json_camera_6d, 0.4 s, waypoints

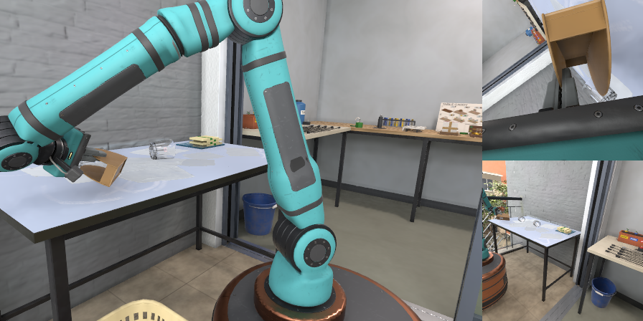R -368 -12 756, 31 8 95, -43 90 6, 2. Base. Camera 1015, 4 -98 -20
{"arm": {"position": [-0.368, -0.012, 0.756], "rotation": [0.850, 0.424, -0.314, -0.427, 0.902, 0.060], "gripper": 0.002}, "base": [0.000, 0.000, 0.000]}

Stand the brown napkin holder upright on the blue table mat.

{"arm": {"position": [-0.356, -0.084, 0.833], "rotation": [0.772, 0.541, -0.333, -0.549, 0.832, 0.079], "gripper": 0.000}, "base": [0.000, 0.000, 0.000]}
